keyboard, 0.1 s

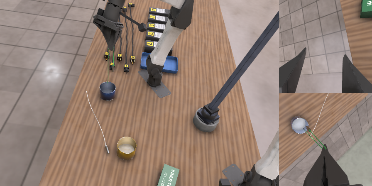R -37 580 769, -28 87 -41, -36 -49 -79, 0. L 283 717 211, -56 81 -16, 41 44 80, 75. Camera 849, 8 72 68, 99 -11 0

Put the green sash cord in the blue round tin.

R> a1 f3 w1
